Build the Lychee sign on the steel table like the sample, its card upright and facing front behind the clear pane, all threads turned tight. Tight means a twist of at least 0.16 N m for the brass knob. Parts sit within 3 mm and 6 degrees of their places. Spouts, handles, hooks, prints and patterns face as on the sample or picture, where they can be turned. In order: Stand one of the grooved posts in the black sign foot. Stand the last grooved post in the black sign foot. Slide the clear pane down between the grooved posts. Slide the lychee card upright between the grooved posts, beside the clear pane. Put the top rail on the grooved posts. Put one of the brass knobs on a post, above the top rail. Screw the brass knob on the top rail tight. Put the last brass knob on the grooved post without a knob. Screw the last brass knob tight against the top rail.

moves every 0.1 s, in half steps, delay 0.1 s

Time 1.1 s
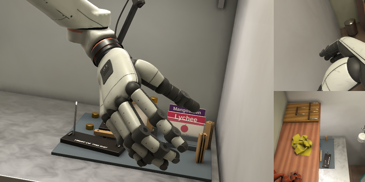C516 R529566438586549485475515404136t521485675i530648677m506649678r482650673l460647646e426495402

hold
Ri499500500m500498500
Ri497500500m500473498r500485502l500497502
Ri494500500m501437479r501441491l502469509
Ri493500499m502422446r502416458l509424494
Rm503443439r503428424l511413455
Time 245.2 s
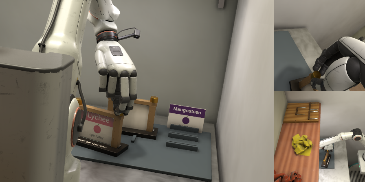C516 R500604568503600496532495405017t522547677i533586677m509584678r486560579l469560573e473507503

R503498498499602503500
R502498496501600502500
R504498495502596503500t501515496i499494499
R504498495502578503500t500507498i500497499m500497498
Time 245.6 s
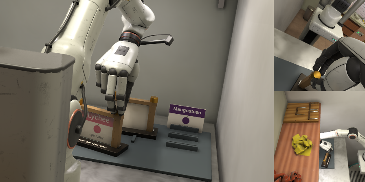C516 R500604568500600495457495410017t522547677i533586677m509584678r486560579l469560573e483513508

R502498496502544503500t501500500i500501500m500501500
R500498496504518502500t501499500
Rt501499500i500502500m500501500
Rt501498500i500503500m500502500
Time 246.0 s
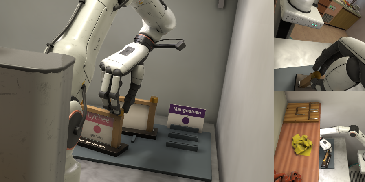C516 R500604568498600496426496433020t521545677i533587677m509586678r486560579l469560573e488511504

R502498499501500502500t501498500i500504500m500504500
Rt501497500i500502500m500504500
Ri500499500m500504500r500499502l500499502
R499498498500474500500i500500501r501496504l500500504
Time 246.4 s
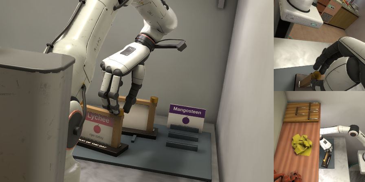C516 R500604568497600496426495433026t522542677i533590677m509589678r486560579l469560573e488511504

R497496499500434500500r500498509l500498505
R495496499500408500500i500502501r500499506l502497508
R495496499500400500500i500501500r500500504l502496505
R496498498499398498500r500500503l501499503
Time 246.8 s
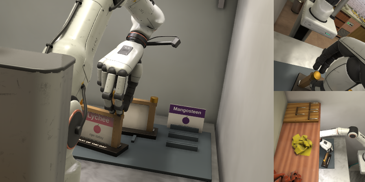C516 R500603568498600497459496409028t522541677i533590678m509591678r486558587l469558578e484512507

R497498499498398497500r500500503l500500503
R496498498498398497500r500500503l500500503
R498496497498398497500r500500503
R498496497499398498500t500501500r500500503
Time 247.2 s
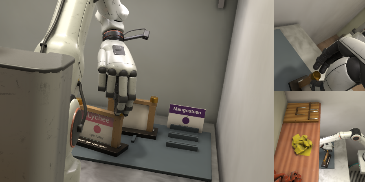C516 R500603568501600496535496406029t522541677i533591678m509591678r486558591l469556583e473506502

R498498497499398498500
R498498497501398497500
R498496497502396499500
R499496494502400499500
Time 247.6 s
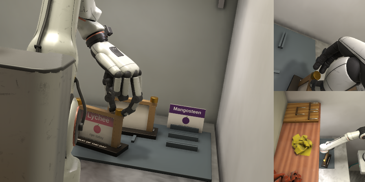C516 R500603568504600497590495458028t522542677i533591678m509591678r486557593l470556584e466496486

R499498494502402499500
R500498496502404499500
R500496496503408501500
R501496495503416501500
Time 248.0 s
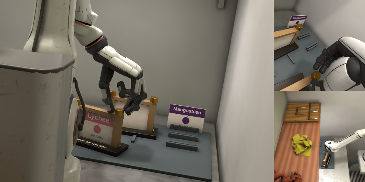C516 R500604568504600500595496531028t522542677i533591678m509591678r486557594l470556584e467488463

R501496495503436501500
R501498497503454501500
R499498498503462501500
R501498497501466502500
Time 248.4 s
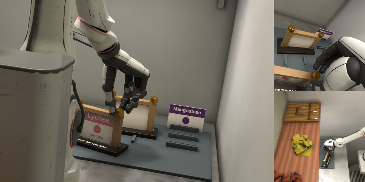C516 R500603567503600502568496573028t522542677i533591678m509591678r486557594l470556584e467487451

R501496497501466502500
R501498497503468501500
R503498498503474501500
R503498498500478500500
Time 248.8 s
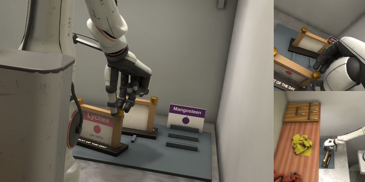C516 R500603567502600503547496588028t522542677i533591678m509591678r486557594l470556584e467486448

R502498499500480500500
R500500500501480502500
R502500499501480502500
R502498499500480500500
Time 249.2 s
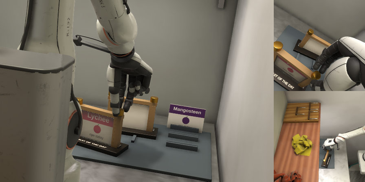C516 R500603567501600503531496595028t522542677i533591678m509591678r486557594l470556584e467486448

R501498497500480500500
R499500498500480500500
R502500499501480502500
R502500499501474502500
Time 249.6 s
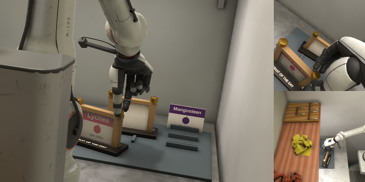C516 R500603567501600503517497599028t522542677i533591678m509591678r486557594l470556584e468486449

R502498499500468500500
R500498500500464500500
R500500500501462502500
R502498499501462502500
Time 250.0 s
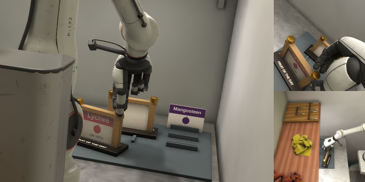C516 R500603567500600504493496600028t522542677i533591678m509591678r486557594l470556584e469487453

R502498499500456500500
R502500499500440500500
R502502499498422501500
R503502501498410501500
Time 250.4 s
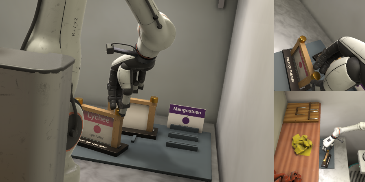C516 R500603568499600504458496591028t522542677i533591678m509591678r486557594l470556584e475488460

R503502501498402501500
R502504499497400502500
R502504499496400500500t500502500i500498500m500498500
R502504499496430500500t500505500i500495500m500495500
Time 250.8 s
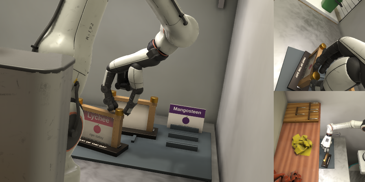C516 R500603568496600503408495540028t522542677i533591678m509591678r486557594l470556584e486495478

R502502499496464500500t500505500i500495500m500495500
Rt499500500i500495500m500495500
R499500498498500501500i500499500m500495500
R500500496498534501500m500495500
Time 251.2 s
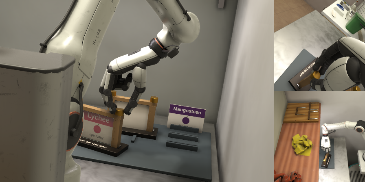C516 R500603568495600501400495506021t522545677i534587678m509586678r486557594l470556584e490500488

R500500496498574501500m500494500
R499498494500596500500t500504499i500497499m500499499
R500500493502600499500t501511497i499494498m500496497r500500497l501500498
R500500493503600498500t502517495i499492497m499494496r500500496l501501496
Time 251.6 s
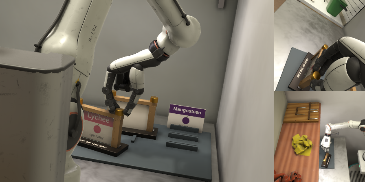C516 R500604568495600501413495550020t521543677i534586678m509583679r486557594l470556584e486494477

R499498494502596496500t503518495i499492498m499492496r500500496
R497498495501582497500r500500496l501501496
R497498495503562498500t503516496r500500496l501501497
R497498495503552498500r500500496l500501497
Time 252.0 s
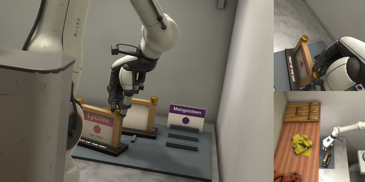C516 R500604568497600503466497594017t521546676i534584678m508583678r486557589l470557580e474488460

R497500495501548497500r500501496l500501497
R498500497501542497500
R498498497501530497500t502515496r499501496l500501497
R498498497501522497500
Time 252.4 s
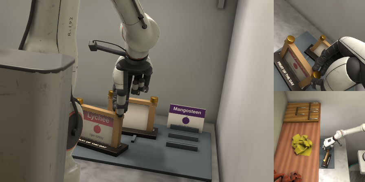C516 R500604567499600504502496600016t521546676i534585678m508584678r486558584l470558576e469487452

R498500497499520498500i498491497r499501497l500501497
R498498497500520500500
R498500497500520500500r500502498
R498500497499520498500
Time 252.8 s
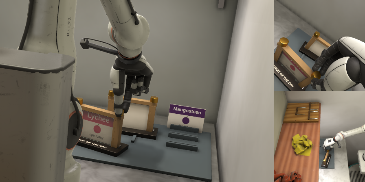C516 R500604567500600504518496598016t521547676i534584678m508584678r486559581l469559573e468486449

R498498497499520498500
R498500497500520500500
R499500498500520500500
R496498498499520498500
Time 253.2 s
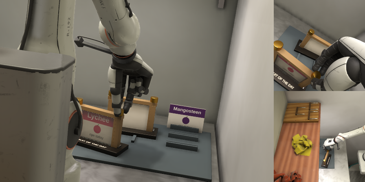C516 R500604567500600504533496594016t521547676i534584678m508584678r486560580l469559572e467486448

R496498498499524498500
R499500498500524500500
R499498498500524500500
R497498499499526498500
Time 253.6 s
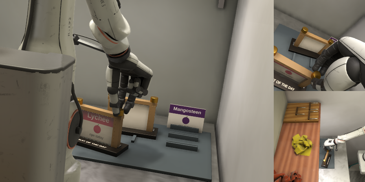C516 R500604567501600503549497587016t521547676i534584678m508584678r486560580l469559572e467486448

R499500498499526498500
R499500498502524499500
R499500498500526500500
R497500499499546498500
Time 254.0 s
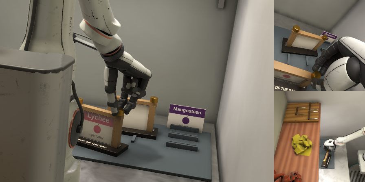C516 R500604567502600503564496576016t521547676i534584678m508584678r486560580l469559572e467486450

R497500499499570498500
R498500501500586500500
R498500501498592501500
R497498499497574499500t503515496i498491497m500492497r500501499
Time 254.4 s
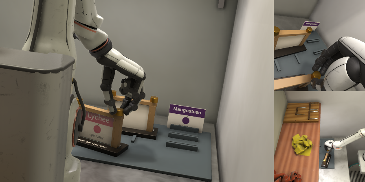C516 R500604567504600503593496537016t521546676i534584678m508584678r486560580l469559572e467488460

R497500499497538499500
R499500498
hold
hold
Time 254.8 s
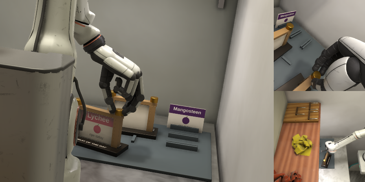C516 R500604567505600500600495503016t520547676i534584678m509584678r486561579l469559572e466490471

R502498499500542500500
R502498499500586500500
R501500502498604501500
R503498501498608501500
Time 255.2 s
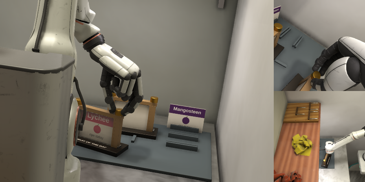C516 R500604567505600499596495473016t520546677i534584678m509584678r486561579l469559572e466493480

R502498499498608501500t507515496
R502498499499600503500
R502498499499566503500
hold
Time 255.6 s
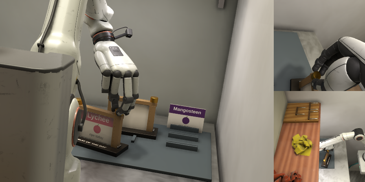C516 R500604568503600496548495412016t518546676i534584678m509584678r486561579l469559572e471505500

Rt509514496
R499498498500502500500t510515496m500490496
hold
Rt511515496m499490496
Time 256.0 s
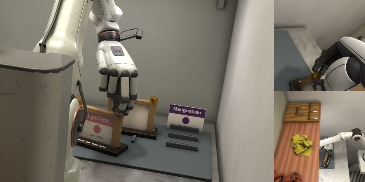C516 R500604568502600495538495408016t518546676i534583678m509585678r486561579l469559572e472507503

Rt509512497i498494498m499492497
Rt503505499i499498499m500497499
Rt499500500i500501500m501500500
R500498496t500499500i500501500m500501500
Rt501498500i500502500m500501500
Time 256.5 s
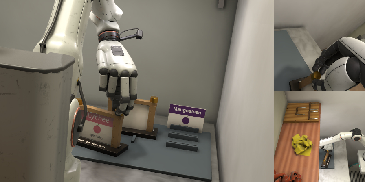C516 R500604568502600495537495407019t517545677i534584678m510586679r486561579l469559572e472507503

Rt501498500i500502500m500502500
Rt502495500i500506500m500506500r500499501l500499501
Rt503496500i500506500m500505499r500500505l500498505
Rt503499500m499503499r500498505l500498504
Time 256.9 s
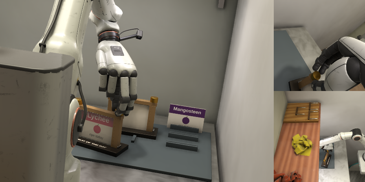C516 R500604568502600495537495407027t518541677i534588678m510590679r486560580l469559573e472507503

Rr500497509l501498508
R502498499500502500500r500499506l501499505
R502498499500522500500t501501500r500500505l501500504
R502500499500544500500t501503500i499498500m500498500r500500505l501499504
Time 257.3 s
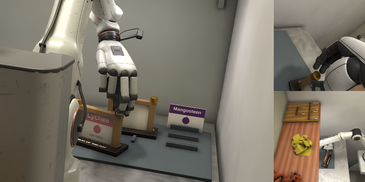C516 R500603568502600495535495406029t520541677i534592678m509592678r486558589l469556581e472507503

R502504499501536502500t501505500i499496500m500495500
R501504497
R500502496t500504500i500496500m500495500l500500501
Rt500499500i500496500m500495500
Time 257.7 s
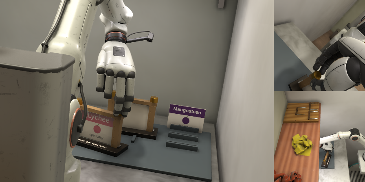C516 R500604568500600495515495401022t521545677i533588678m509587678r486558593l470555584e475510506

R501498497500500500500i500496500m500495500
R501498497500502500500i500498500m500500499
R500500500500522500500t501512497i500497499m500496498r500500499l500500499
R500500500500546500500t502523493i499493497m500492496r500500496l501500496
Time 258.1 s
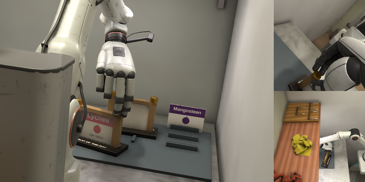C516 R500604568500600495512495401020t521543677i534585678m509585678r486558594l470555585e475509506

R502498499500556500500t503528491i498489496m499488495l501501496
R502498496500558500500t504528491i497488496m499486494r500500496l501501496
R502498496501558502500t507527491r499500496l501501496
R500496496501556502500r499500496
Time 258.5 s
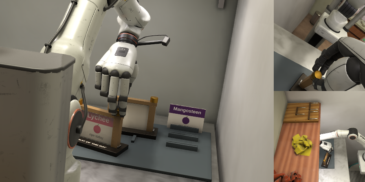C516 R500605568500600495471495404015t516548676i534583677m509585678r486558589l470556580e481513508

R498496497501536502500t511526491m499485493r500501496l501501497
R499498498503514501500t512527491r500501496l500501497
hold
Rt514527491i498490496m499484493r500501496l500501497
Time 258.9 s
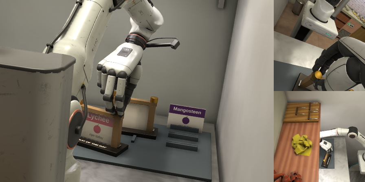C516 R501605568498600496451495413015t515548675i533583677m509586678r486558584l470557576e485513507

Rt512522493i498492497m499487494
Rt504508498i499497499m500495498r500501500l501500500
Rt500499500i500501500m500501500r500499502l500499502
Rt500499500i500501500m500501500
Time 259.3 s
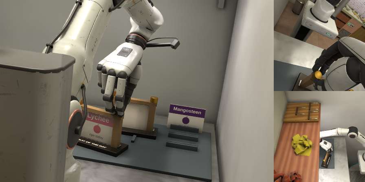C516 R501604568498600496452495413016t514548676i534583677m509586678r486559582l470558574e485513507

Rt501498500i500502500m500501500l500500501
Rt501498500i500502500m500502500
R496498498t502495500i500506500m500505500r500500501l501500501
Rt504495500i499508500m500505499r500499503l501498503
Rt505496501r500497504l501497504
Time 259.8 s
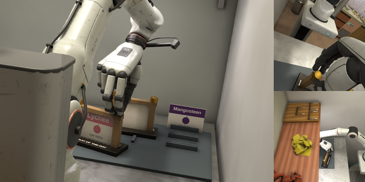C516 R500604568498600496451495413023t515544676i534587677m509590678r486558584l469558576e485513507

Rt505498501i500503501m500501500r500498504l501497504
Rl500500502
R501496497r500500503l500500503
R501492497500496500500
